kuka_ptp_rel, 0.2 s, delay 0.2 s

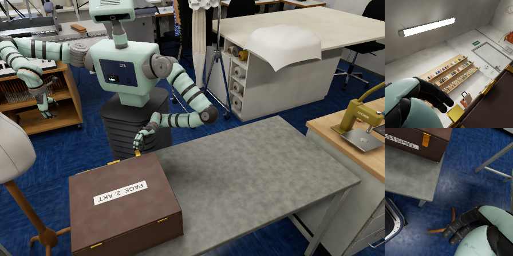R joints 97 77 -86 125 134 -97 88, 329 -207 323, -61 -7 -79, 78 9 -62, 34, tips 12 16 104, 18 63 105, 3 63 105. L joints 26 58 -94 136 -31 -115 142, 316 185 169, 80 -2 -61, -61 1 -80, 50, tips 13 -8 104, 18 -70 105, 3 -71 105. Torso joints 337. Base. Camera 1057 682 935, -76 -24 -61, -29 96 -2

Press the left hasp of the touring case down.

R: GRIP(34.2)
L: PTP_REL {A1 -0.44, A2 -0.41, A3 -0.12, A4 -0.90, A5 -0.55, A6 0.14, A7 0.40}
L: GRIP(50.6)
